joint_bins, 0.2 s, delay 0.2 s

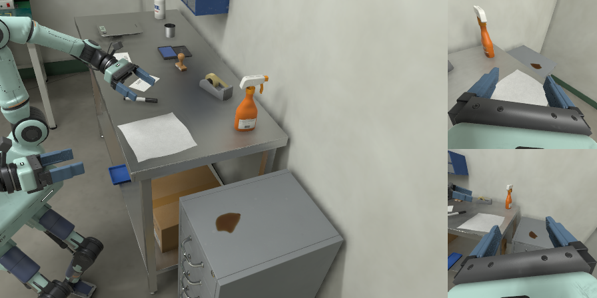R joints -20 -22 -7 136 97 38 28, 286 -35 1063, 58 81 -7, 78 -53 32, 94. L joints 47 -33 -11 131 78 56 61, 232 389 1023, 94 -7 -33, -10 -99 -6, 94. Torso joints 182. Camera 818 -549 1714, -21 73 -65, 93 35 9

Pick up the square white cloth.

128 128 128 128 128 128 128 255 137 127 152 131 125 101 153 255 128
